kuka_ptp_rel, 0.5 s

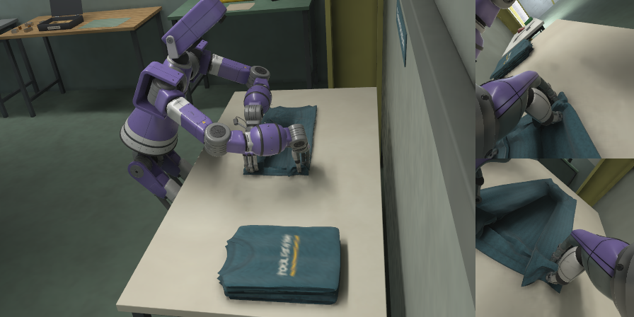R joints 88 35 -67 63 101 -70 -73, 569 -152 819, 1 -1 -100, 1 100 -1, 19, tips 14 24 125, 21 57 126, 4 59 125, -13 58 122. L joints 94 13 -94 101 66 -48 -2, 367 -155 819, 0 0 -100, 1 100 0, 20, tips 15 -29 124, 21 -64 125, 4 -64 125, -13 -59 122. Torso joints 414. Base. Camera 815 -1834 1858, -25 83 -50, 97 21 -13

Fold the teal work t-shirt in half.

R: PTP_REL {A1 -0.08, A2 -0.46, A3 -0.10, A4 0.22, A5 -0.33, A6 0.31, A7 0.62}
R: GRIP(0.1)
R: SET_thumb({thumb_x 0.4, thumb_y -1.2, thumb_z -0.2})
R: SET_index({index_x 0.1, index_y -7.7, index_z -0.7})
R: SET_middle({middle_x -0.1, middle_y -8.3, middle_z -0.5})
R: SET_ring({ring_x -0.1, ring_y -8.9, ring_z 0.2})
L: PTP_REL {A1 0.64, A2 0.61, A3 -0.85, A4 0.46, A5 0.38, A6 0.80, A7 0.16}
L: GRIP(0.0)
L: SET_thumb({thumb_x -0.2, thumb_y -6.6, thumb_z 0.2})
L: SET_index({index_x 0.0, index_y 7.8, index_z 0.5})
L: SET_middle({middle_x -0.1, middle_y 6.7, middle_z 0.4})
L: SET_ring({ring_x -0.2, ring_y 9.0, ring_z -0.5})
